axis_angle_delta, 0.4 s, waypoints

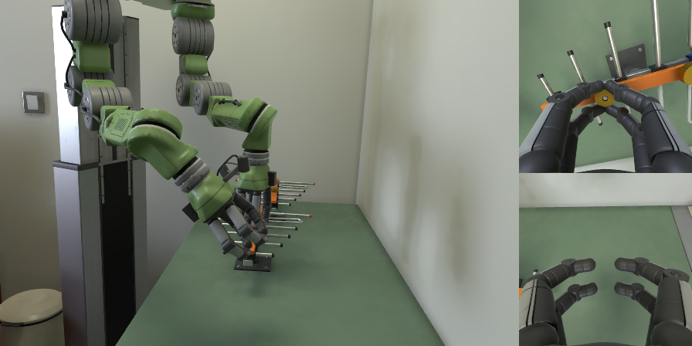R 607 -336 176, 63 29 -72, 42 -91 0, 22, tips 19 -19 131, 18 19 131, -18 19 131, -18 -19 131. L 479 -108 121, 0 0 -100, -9 100 0, 0, tips 19 6 146, 18 -9 146, -18 -7 146, -18 7 146. Base. Camera 907 -942 444, -44 88 -20, 89 45 4

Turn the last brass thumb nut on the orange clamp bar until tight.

right position: 0.0 0.0 0.0; rotation: -1.00 -0.06 0.00 0.1; gripper: 2.3; thumb: 0.0 -0.1 0.0; index: 0.0 0.0 0.0; middle: 0.0 0.0 0.0; ring: 0.0 0.0 0.0
left position: -0.1 0.1 0.1; rotation: 0.00 0.00 -1.00 21.0; thumb: -0.1 -0.9 -0.5; index: 0.0 1.4 -0.7; middle: 0.0 1.6 -0.8; ring: 0.0 -1.5 -0.7
base: 0.0 0.0 0.0
